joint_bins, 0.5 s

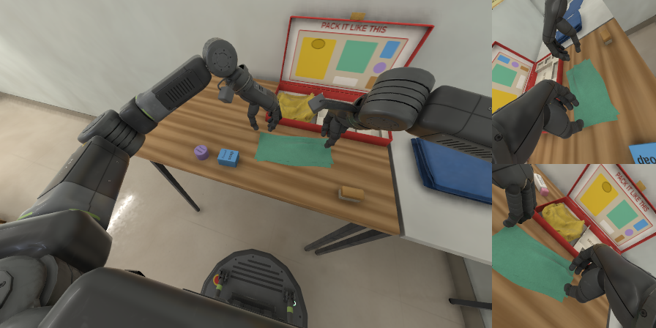R joints 101 42 -85 117 59 -83 73, 511 -117 98, 0 0 -100, 100 7 0, 27, tips 15 26 124, 21 68 126, 4 68 126, -13 68 121, -28 71 109. L joints 82 34 -59 93 91 -77 -23, 528 71 92, 0 0 -100, -23 97 0, 27, tips 14 -26 125, 21 -68 126, 4 -68 126, -13 -69 122, -28 -70 109. Torso joints 185. Base. Camera 148 19 455, 53 16 -83, 24 -97 -4

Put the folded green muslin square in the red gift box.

122 138 134 107 152 173 42 75 128 128 128 128 129 128 128 129 128 128 129 128 128 128 128 123 127 128 142 134 125 118 76 129 129 128 128 128 128 128 128 128 128 128 128 128 128 128 128 128 128 128
